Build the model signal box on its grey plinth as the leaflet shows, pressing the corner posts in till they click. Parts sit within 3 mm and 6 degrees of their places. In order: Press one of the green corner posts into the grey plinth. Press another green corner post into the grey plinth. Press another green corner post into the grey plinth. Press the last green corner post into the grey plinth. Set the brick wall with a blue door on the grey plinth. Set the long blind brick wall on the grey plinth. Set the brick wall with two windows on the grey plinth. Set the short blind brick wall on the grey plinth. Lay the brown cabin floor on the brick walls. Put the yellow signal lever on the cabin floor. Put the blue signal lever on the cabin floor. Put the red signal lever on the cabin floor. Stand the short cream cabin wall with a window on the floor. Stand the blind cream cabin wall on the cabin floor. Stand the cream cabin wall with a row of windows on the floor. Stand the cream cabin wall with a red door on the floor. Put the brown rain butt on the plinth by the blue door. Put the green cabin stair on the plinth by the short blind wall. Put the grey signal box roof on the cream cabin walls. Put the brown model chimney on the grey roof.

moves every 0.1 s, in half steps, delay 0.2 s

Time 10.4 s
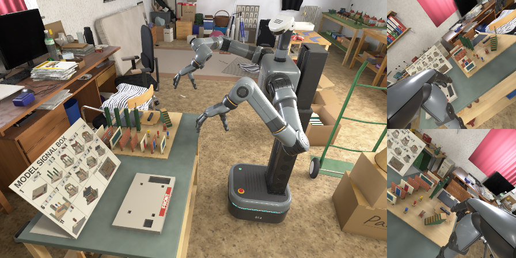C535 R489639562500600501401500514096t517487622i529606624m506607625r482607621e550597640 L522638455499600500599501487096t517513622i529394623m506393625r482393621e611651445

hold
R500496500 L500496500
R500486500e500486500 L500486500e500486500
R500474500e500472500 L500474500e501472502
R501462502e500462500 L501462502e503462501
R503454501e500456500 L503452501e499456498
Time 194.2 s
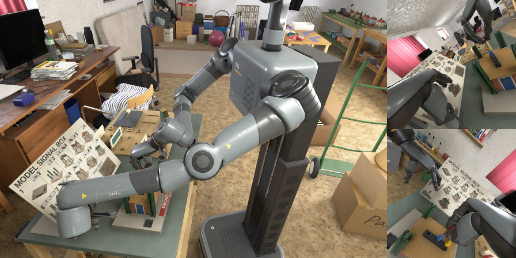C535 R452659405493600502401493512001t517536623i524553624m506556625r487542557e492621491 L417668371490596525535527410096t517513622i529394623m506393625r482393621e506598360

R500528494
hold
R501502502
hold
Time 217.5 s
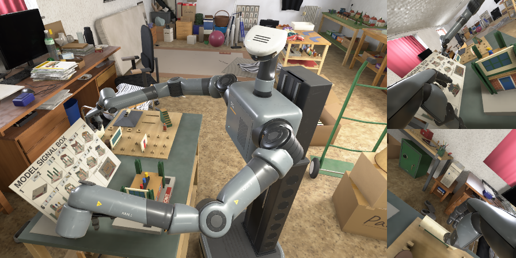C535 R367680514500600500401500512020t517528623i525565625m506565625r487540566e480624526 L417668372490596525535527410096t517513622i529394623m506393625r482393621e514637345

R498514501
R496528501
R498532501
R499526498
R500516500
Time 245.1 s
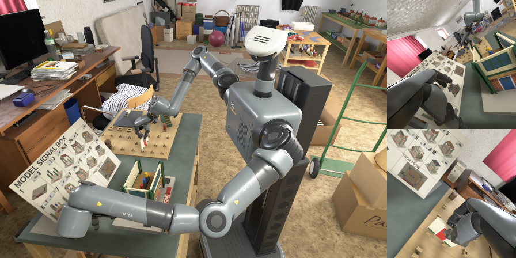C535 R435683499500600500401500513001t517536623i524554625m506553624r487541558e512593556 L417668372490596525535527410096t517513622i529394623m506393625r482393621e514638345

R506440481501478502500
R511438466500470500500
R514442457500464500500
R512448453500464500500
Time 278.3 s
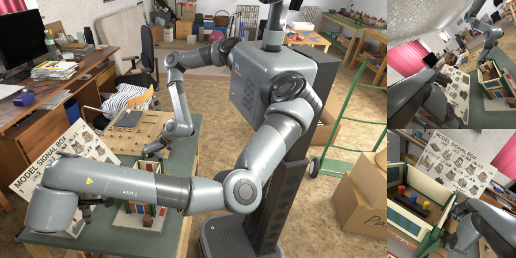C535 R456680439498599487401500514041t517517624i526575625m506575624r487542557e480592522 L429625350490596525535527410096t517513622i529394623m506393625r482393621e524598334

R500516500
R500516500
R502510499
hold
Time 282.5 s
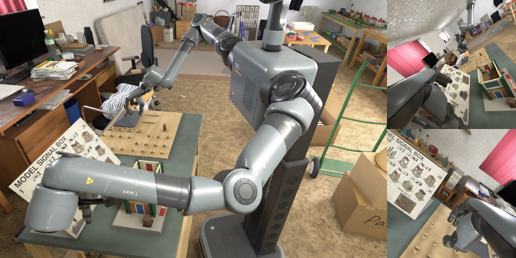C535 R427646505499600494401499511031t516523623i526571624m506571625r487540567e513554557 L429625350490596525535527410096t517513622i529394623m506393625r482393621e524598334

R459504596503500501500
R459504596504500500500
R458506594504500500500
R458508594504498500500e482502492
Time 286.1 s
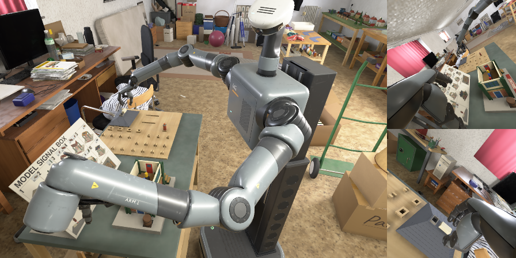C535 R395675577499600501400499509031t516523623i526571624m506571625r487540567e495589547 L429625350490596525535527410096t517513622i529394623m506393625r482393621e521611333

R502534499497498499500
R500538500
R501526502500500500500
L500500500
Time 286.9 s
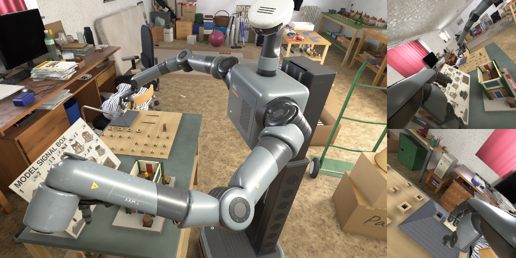C535 R396682577500600500400500508031t516523623i526571624m506571625r487540567e493595545 L429625350490596525535527410096t517513622i529394623m506393625r482393621e521611333

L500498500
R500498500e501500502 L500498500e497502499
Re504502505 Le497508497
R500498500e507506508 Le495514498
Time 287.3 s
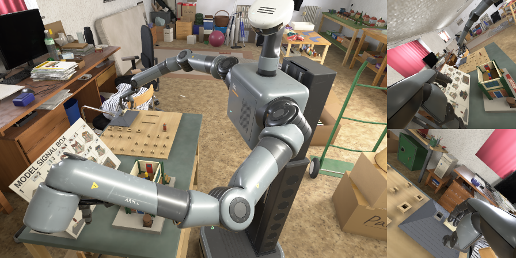C535 R396682577500600500400500508031t516523623i526571624m506571625r487540567e493595545 L429625350490596525535527410096t517513622i529394623m506393625r482393621e521611333

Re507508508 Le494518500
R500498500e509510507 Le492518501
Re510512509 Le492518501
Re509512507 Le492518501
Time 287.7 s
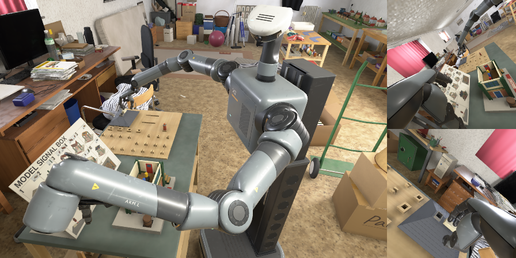C535 R396682577500600500400500508031t516523623i526571624m506571625r487540567e495597547 L429625350490596525535527410096t517513622i529394623m506393625r482393621e520615332

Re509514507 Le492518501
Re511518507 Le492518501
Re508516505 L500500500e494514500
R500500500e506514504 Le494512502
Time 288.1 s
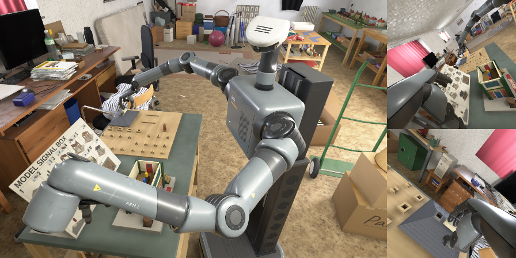C535 R396682577499600500400499508031t516523623i526571624m506571625r487540567e497600549 L429625350490596525535527410096t517513622i529394623m506393625r482393621e518619333

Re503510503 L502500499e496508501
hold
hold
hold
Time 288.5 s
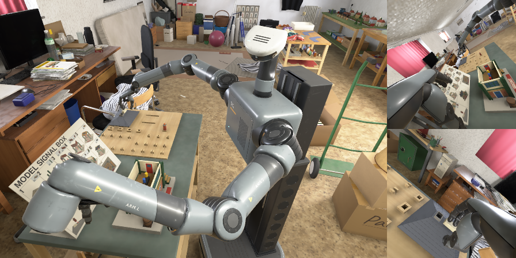C535 R396682577500600500400500508031t516523623i526571624m506571625r487540567e498602549 L429625350490596525535527410096t517513622i529394623m506393625r482393621e518621333

hold
R496488501
R492478501500502500500
R480484503500504500500 L500500500
R470500505502506499500
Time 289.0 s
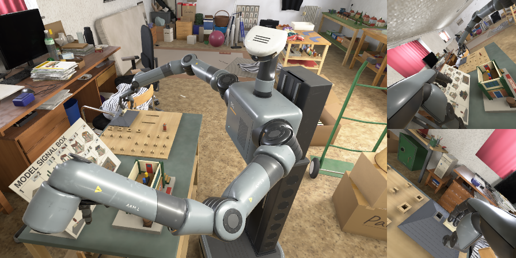C535 R395680577500600500400500508031t516523623i526571624m506571625r487540567e498601549 L429625350490596525535527410096t517513622i529394623m506393625r482393621e518621333

R470516505502506499500
R476522505501506502500
R489514504
R499504503
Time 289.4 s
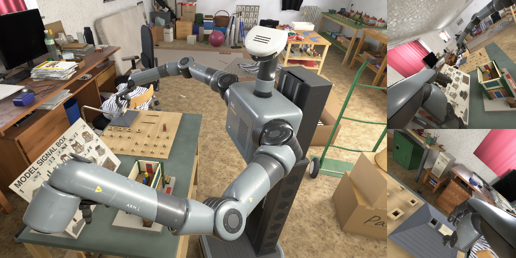C535 R389681578500600500401500512031t516523623i526571624m506571625r487540567e491607544 L429625350490596525535527410096t517513622i529394623m506393625r482393621e518621333

hold
hold
R498514501
R496526501499502498500
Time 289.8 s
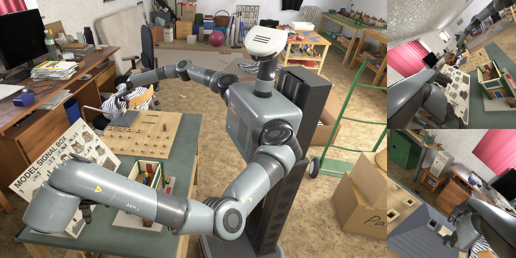C535 R388682579499600501401499513031t516523623i526571624m506571625r487540567e491607544 L429625350490596525535527410096t517513622i529394623m506393625r482393621e518621333

R498530501
R501526502
R500514500
R502504499
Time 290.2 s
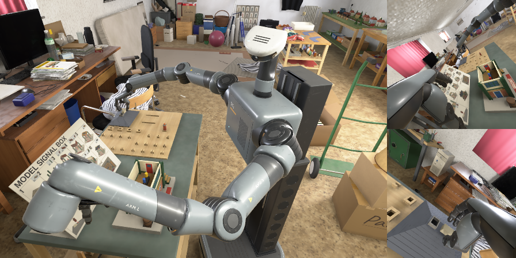C535 R388688579500600500401500514031t516523623i526571624m506571625r487540567e489612541 L429625350490596525535527410096t517513622i529394623m506393625r482393621e518621333

hold
Rt500503500i500498500m500497500
R500500500t500505500i500496500m500495500
Rt500505500m500495500
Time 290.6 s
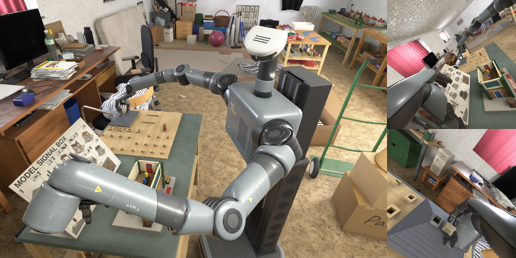C535 R388689579500600500401500514031t516523623i526571624m506571625r487540567e489612541 L429625350490596525535527410096t517513622i529394623m506393625r482393621e518621333

Rt500504500i500496500m500495500
Rt500504500i500496500m500495500
Rt500504500i500496500m500495500
Rt500504500i500496500m500495500
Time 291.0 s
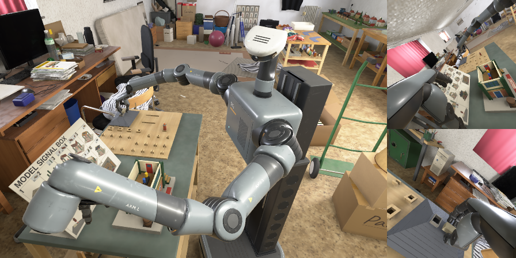C535 R388689579500600500401500514020t517529624i525566624m506565625r487540567e489612541 L429625350490596525535527410096t517513622i529394623m506393625r482393621e518621333

Rt500504500i500496500m500499500
Rt500499500i500496500m500501499
Rt500501500i500500501m500498499
Rt501512496i500496498m500492497r500500499
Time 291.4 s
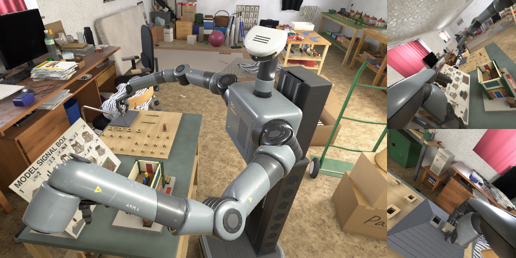C535 R388689579500600500401500514014t516532624i525562625m506562625r487540567e489612541 L429625350490596525535527410096t517513622i529394623m506393625r482393621e518621333

Rt503525491i499490496m500487495r500500497
Rt504532486i499485494m500484493
Rr500500497
Rr500500497
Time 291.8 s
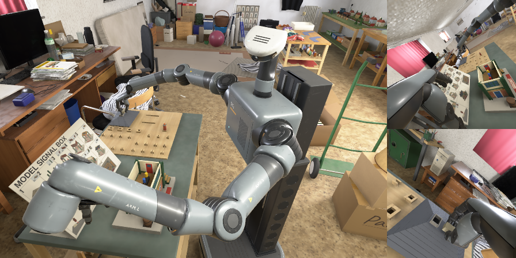C535 R388689579500600500401500514010t516534623i525561624m506560624r487540564e489612541 L429625350490596525535527410096t517513622i529394623m506393625r482393621e518621333

Rr500500497
R500498500r500500497
R500486500
R500474500r500501497
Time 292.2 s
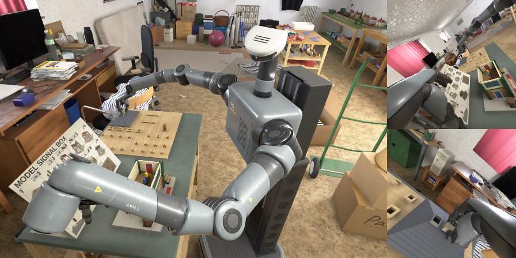C535 R388689579500600500401500514010t516534623i525561624m506560624r487540561e489612541 L429625350490596525535527410096t517513622i529394623m506393625r482393621e518621333

R500478500
hold
Rm500484492r500501499
R500498500
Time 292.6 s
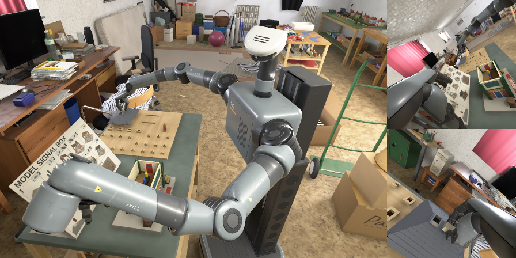C535 R388685579500600500401500514010t516534623i525561624m506560625r487541558e490610542 L429625350490596525535527410096t517513622i529394623m506393625r482393621e518621333

R501494497500498500500
R507476485500490500500
R512456470501482502500
R521444452501474502500
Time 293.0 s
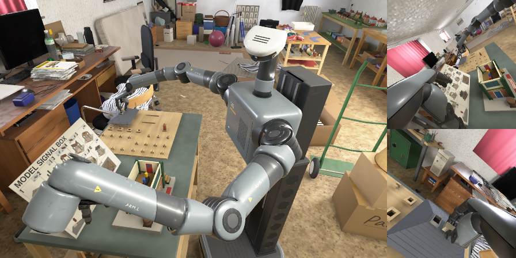C535 R388684577500600500401500511010t516534623i525561624m506560624r487542557e491608544 L429625350490596525535527410096t517513622i529394623m506393625r482393621e518621333

R525440435500466500500e540448528 L502500499498500501500
R527442428499462498500e537454520
R528448426499462498500
R529454428499462498500
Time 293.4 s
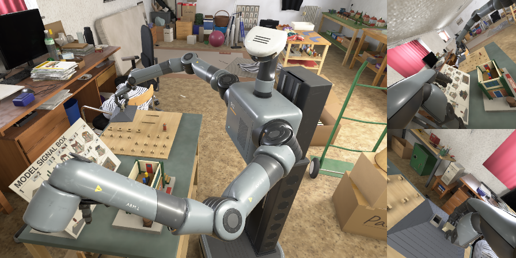C535 R393672565499600501401499488010t516534623i525561624m506560624r487542557e500597550 L429625350490596524535526410096t517513622i529394623m506393625r482393621e518621333

R529460428499462498500
R527462428498462501500 L502498499
R527464428498462501500
R526466431499462498500
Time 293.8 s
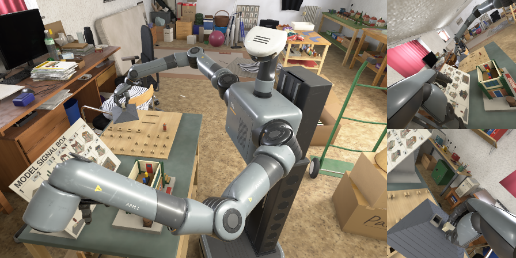C535 R399663549499600501408499460010t516534623i525561624m506560624r487542557e507593553 L429625350490596524535526410096t517513622i529394623m506393625r482393621e518621333

R525470429499460498500
R526472431499462498500
R526472431499462498500
R526474433497462499500
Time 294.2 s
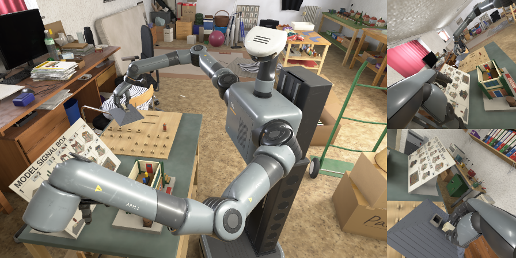C535 R405656534499600501424500436010t516534623i525561624m506560624r487542557e509591554 L429625350490596524535526410096t517513622i529394623m506393625r482393621e518621333

R526476431497462499500
R524476433499462498500
R524478433499462498500e488492490
R524478433500462500500
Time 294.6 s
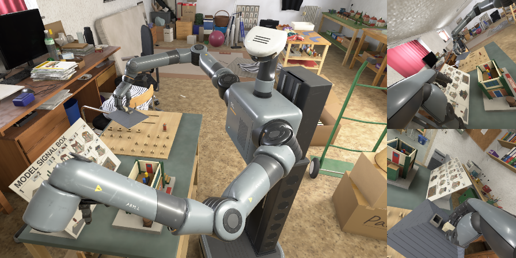C535 R411651519499600501445500416010t516534623i525561624m506560624r487542557e508590553 L429625350490596524535526410096t517513622i529394623m506393625r482393621e518621333

R526478433500462500500
R527480435499464498500
R525482435499464498500
R524482433499462498500
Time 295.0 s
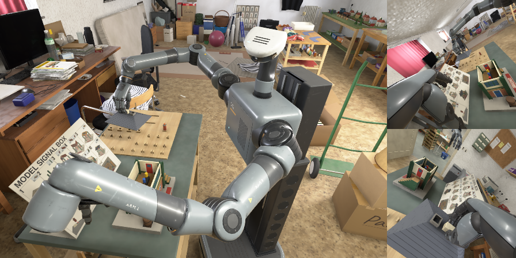C535 R416647504499600500471500404010t516534623i525561624m506560624r487542557e505589551 L429625350490596524535526410096t517513622i529394623m506393625r482393621e518621333

R524482433499462498500t505529487r500501499
R524482433499462498500
R524482433500464500500
R525484435500464500500e472496476
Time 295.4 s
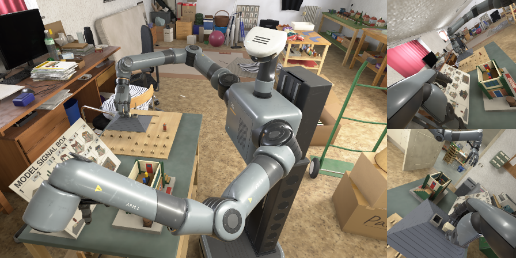C535 R421643490500600500500500400010t517534623i525561624m506560624r486543556e499590547 L429625350490596524535526410096t517513622i529394623m506393625r482393621e518621333

R526486433497462499500e468496471
R526486433497462499500e467498469
R526488433500464500500
R526488431500464500500
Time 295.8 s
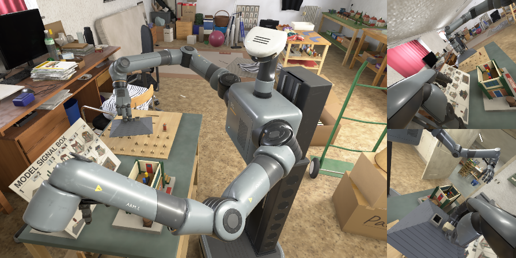C535 R427640475500600499529499404010t517534623i525561624m506560624r486543556e492589541 L429625350490596524535526410096t517513622i529394623m506393625r482393621e518621333

R526488431499464498500
R526488431499464498500
R527490430500462500500
R529490428500462500500e465498447
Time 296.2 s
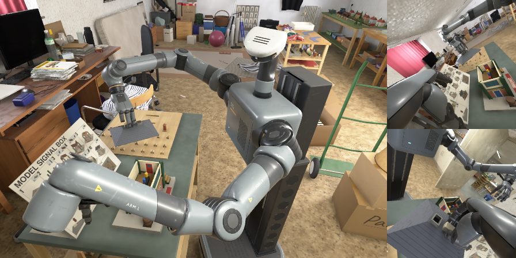C535 R433638460501600500554499416010t517534623i525561624m506560624r486543556e484591532 L429625350490596524535526410096t517513622i529394623m506393625r482393621e518621333

R529492428499464498500e465496440
R530494425499464498500
R529496423500464500500
R528496421500462500500
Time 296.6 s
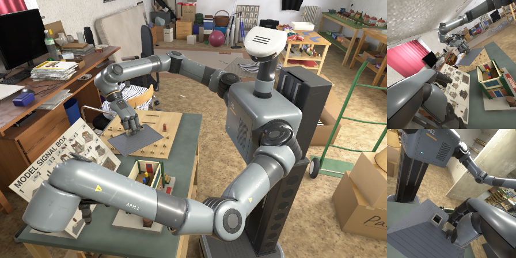C535 R439637443502600500576498435010t517534623i525561624m506560624r486543556e477591520 L429625350490596524535526410096t517513622i529394623m506393625r482393621e518621333

R530500421500462500500e475502420
R531506418500464500500e480502418
R533510417498464501500e483508414
R533522417498464501500e488514411
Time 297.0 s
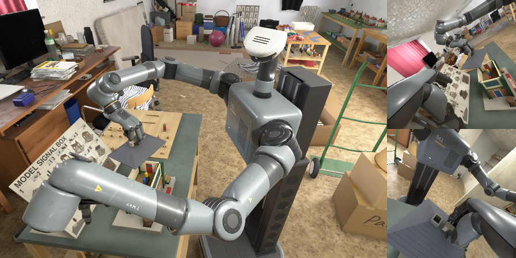C535 R445637426502600501591498459010t517534623i525561624m506560624r486543556e471592502 L429625350490596524535526410096t517513622i529394623m506393625r482393621e518621333

R530532425500466500500e496516414
R521538447500472500500
R511538472500480500500
R505524492500490500500
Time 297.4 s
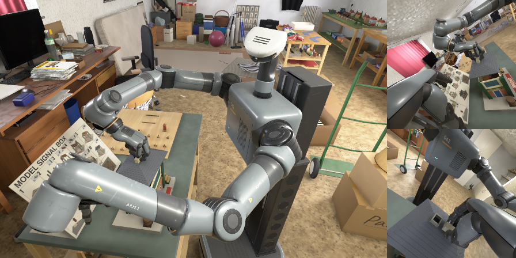C535 R451643410502600501599498483010t517534623i525561624m506560624r486543556e470596484 L429625349490596524535526410096t517513622i529394623m506393625r482393621e518621333

R502506499t503528488i499485494m500483491
R501498502498500501500
hold
hold
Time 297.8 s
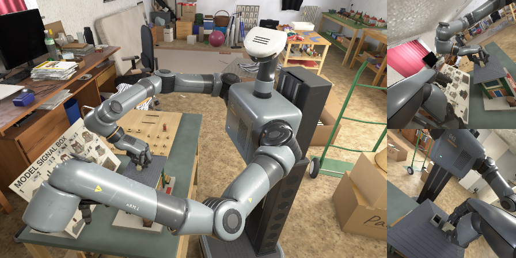C535 R452647409502600501599498488010t517534623i525561624m506560624r486543556e470598482 L429625350490596524535526410096t517513622i529394623m506393625r482393621e518621333

R500500500
R498502501500498500500
R498502501
R498502501503498501500
R500502500
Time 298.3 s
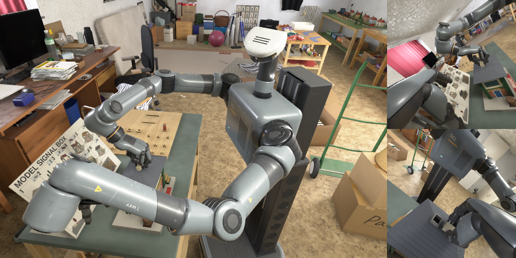C535 R452647409502600500599498489010t517534623i525561624m506560624r486543556e470598482 L429625350490596524535526410096t517513622i529394623m506393625r482393621e518621333

R500502500
R500508500
R500514500
R500516500
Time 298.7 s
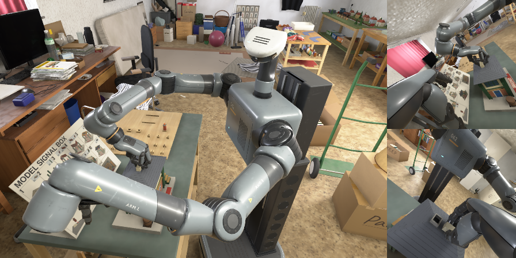C535 R451648409502600501599499489010t517534623i525561624m506560624r486543556e470598481 L429625350490596524535526410096t517513622i529394623m506393625r482393621e518621333

R500514500
hold
R503500501
hold
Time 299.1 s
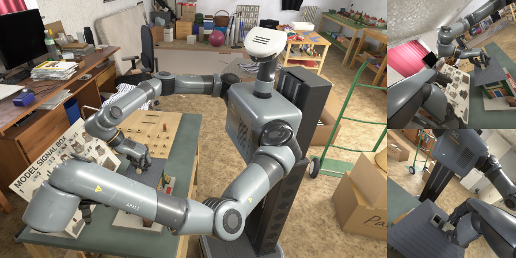C535 R451651409502600501599498490010t517534623i525561624m506560624r486543556e470600481 L429625350490596524535526410096t517513622i529394623m506393625r482393621e518621333

R500500500
hold
R500502500t503522492i499489496m500487494
Rt501508498i500496499m500496498
Rt500499500i500501500m500501500
Rt500499500i500501500m500501500
Rt500499500i500502500m500502500
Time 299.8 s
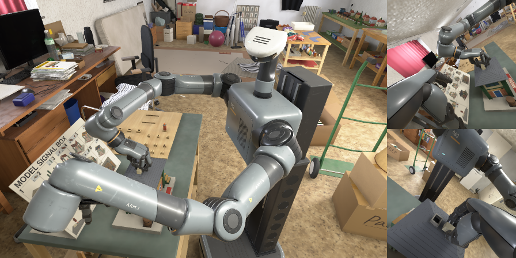C535 R451651409502600501599499490011t517533623i525561624m506560624r486543556e470600481 L429625350490596524535526410096t517513622i529394623m506393625r482393621e518621333

Rt500498500i500502500m500502500
Rt500494500i501506500m500506500r500499502
Rt500494500m500507500r500499505
Ri500503500m500507500r500499505
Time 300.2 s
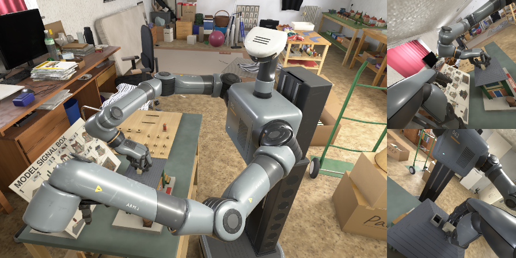C535 R451652409502600501599499490016t517531623i525564624m506563624r486543556e470600481 L429625350490596524535526410096t517513622i529394623m506393625r482393621e518621333

Rm500502500r500499505
Rm500499500r500499505
Rr500499505
hold
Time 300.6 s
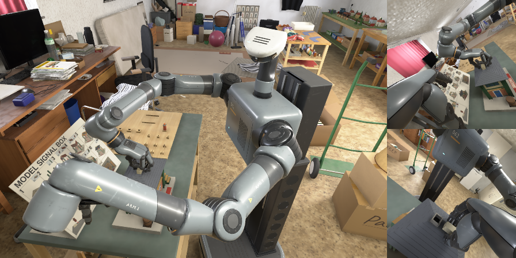C535 R451652409502600501599499490027t517525623i525568624m506569624r487541563e470600481 L429625350490596524535526410096t517513622i529394623m506393625r482393621e518621333

hold
R500496500e499492498 L500496500
R500484500e500478500 L500484500e500482500
R500466500e500464500 L501468502e500468500
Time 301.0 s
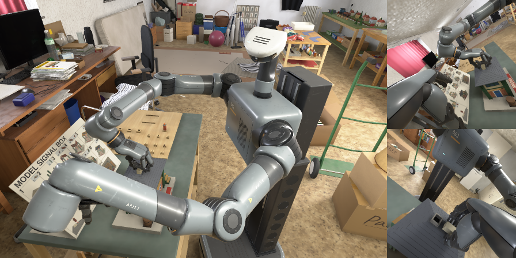C535 R451652409502600501599499490026t517525623i525568624m506568624r487540567e470599481 L429625350490596524535526410096t517513622i529394623m506393625r482393621e518620333

R501454502e500456500 L503454501e500456500
R503446501e500450500 L503446501e498448501
R503444501e500450500 L500444500e498448501
R500450500e500454500 L500448500e498452501
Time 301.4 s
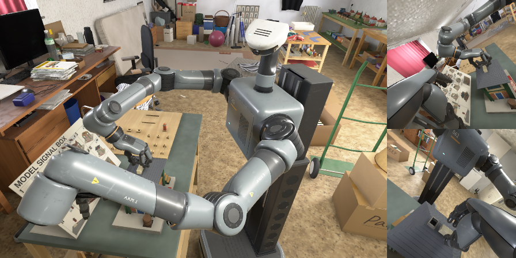C535 R451643409502600501599498490026t517525623i525568624m506568624r487540567e470590481 L429617350490596524535526410096t517513622i529394623m506393625r482393621e518611333

R500458500e499458498 L500458500e500456500
R500468500e499462498 L500470500e502462499
R500484500e499476498 L500484500e502478499
hold
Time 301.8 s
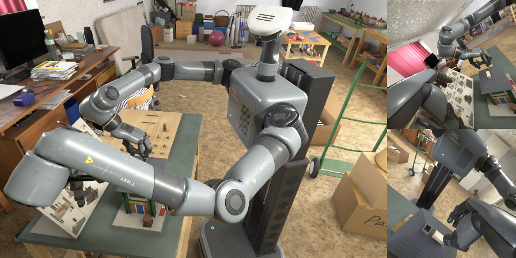C535 R451633409502600501599499490026t517525623i525568624m506568624r487540567e470580481 L429606350490596524535526410096t517513622i529394623m506393625r482393621e518601333

hold
hold
hold
R503504525500506500500t500498500i500502500m500502500
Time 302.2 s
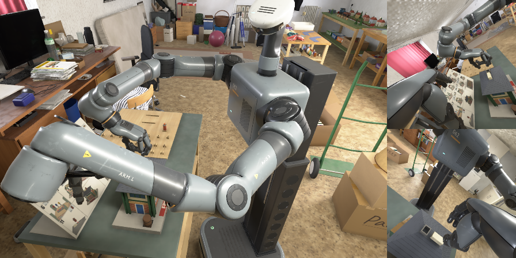C535 R451632408502600501599498490026t517525623i525568624m506568624r487540567e470579481 L429605350490596524535526410096t517513622i529394623m506393625r482393621e518601333

R502510552500512500500
R502520580498520501500i500502500m500502500
R505530599498528501500e507500617
R505536607500532500500e519498619
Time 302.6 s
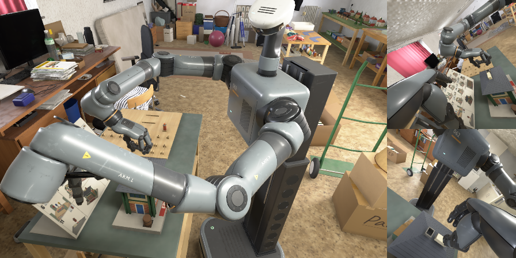C535 R452633416501600501599499483030t516524624i526570624m506570624r487540567e469580494 L429605349490596525535527410096t517513622i529394623m506393625r482393621e518601333

R507536604499532498500e529500613
R508536602499534498500e541500611
R506536602502536499500e549498603
R504538603502536499500e557496596
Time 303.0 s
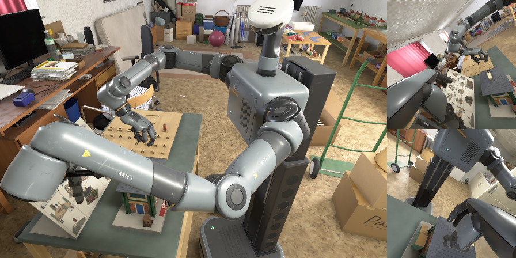C535 R453641439501600500592499460031t516523623i526570624m506570624r487540567e475580521 L429605350490596524535526410096t517513622i529394623m506393625r482393621e518601333

R504538603500536500500e562494588
R505538600500536500500e565494578
R505538600500538500500e565486566
R505538599500538500500
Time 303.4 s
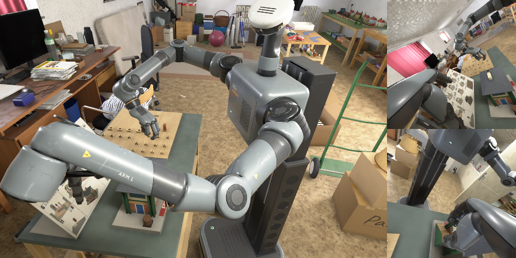C535 R454650462501600500577499436031t516523623i526570624m506570624r487540567e489579540 L429605350490596524535526410096t517513622i529394623m506393625r482393621e518601333

R506538598500538500500
R507540600500536500500
R505540600500536500500
R503540601500538500500
